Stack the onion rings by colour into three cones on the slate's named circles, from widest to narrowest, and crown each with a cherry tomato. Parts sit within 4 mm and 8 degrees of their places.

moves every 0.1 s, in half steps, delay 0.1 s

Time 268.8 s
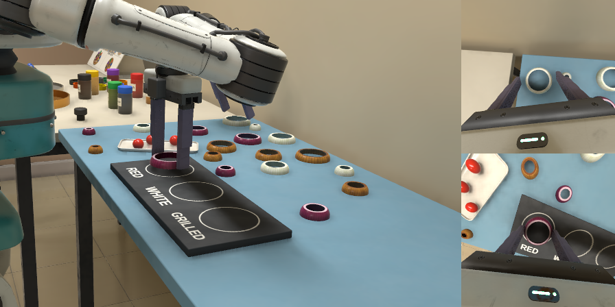C517 R475583506500600500565500424075e509526440 L510583626535589530565500424095e417525576

R502506501 L499512502
R500506500 L500512500
R501506498 L500512500
R500506500 L500512500
R500506500 L500510500
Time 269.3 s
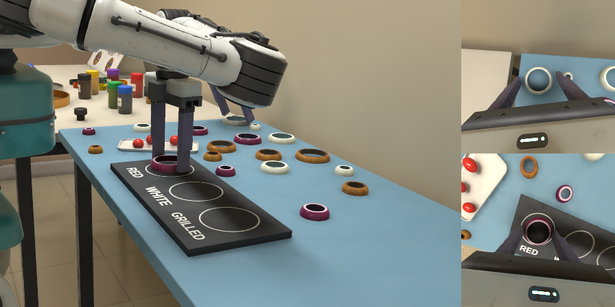C517 R475585506500600500565500424075e509527439 L510586626536588531565500424095e417526576

R500506500 L500508500
L500506500
R500502500
hold
hold
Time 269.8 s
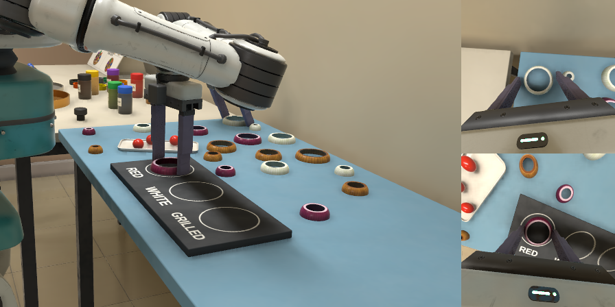C517 R475586506500600500565500424075e509527439 L510588626536588531565500424095e417527576

hold
R500500500500500500520 L500500500500500500479
hold
hold
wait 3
R500494500 L500496500
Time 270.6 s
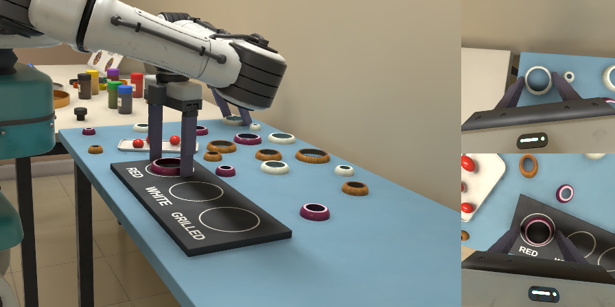C517 R475586506500600500565500424095e509527439 L510588626536588531565500424076e417527576

R500484500 L500486500
R504476501 L500476500
R513470507502498499500 L498470499500502500500
R529468516503498497500 L500470500500506500500
R549470527506496493500 L500474500500510500500
